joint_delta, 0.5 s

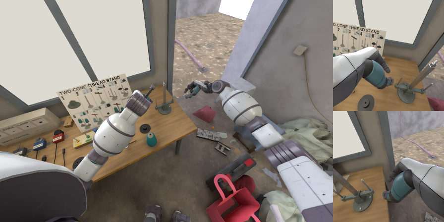R joints 55 27 -50 73 78 -44 19, 799 -3 133, -18 65 -74, 96 27 0, 21, tips 22 30 153, 23 87 154, 9 54 93. L joints 16 26 -18 127 -8 -90 100, 620 239 196, 53 -29 -80, -44 -90 3, 8, tips 22 -38 153, 23 -78 155, 9 -55 92. Torso joints 558. Base. Camera 117 15 752, 61 13 -78, 20 -98 0

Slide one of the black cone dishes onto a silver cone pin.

R421590503721335512728506t500496500i499504500m500500500 L500500500498501501500501t500500500i500501500m500500500 B500500500
